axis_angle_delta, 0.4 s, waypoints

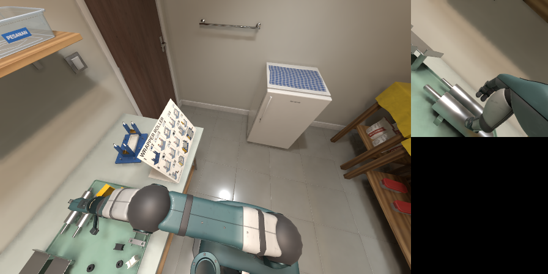R 7 778 79, -3 47 -88, -2 88 47, 50, tips 15 14 125, 21 79 126, 4 79 125. Base. Camera 12 189 803, 59 13 -80, 21 -98 0

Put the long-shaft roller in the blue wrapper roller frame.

position: 0.0 -0.1 -4.0; rotation: 0.17 -0.87 0.46 1.1; gripper: 5.0; thumb: 0.0 0.0 0.0
base: 0.0 0.0 0.0
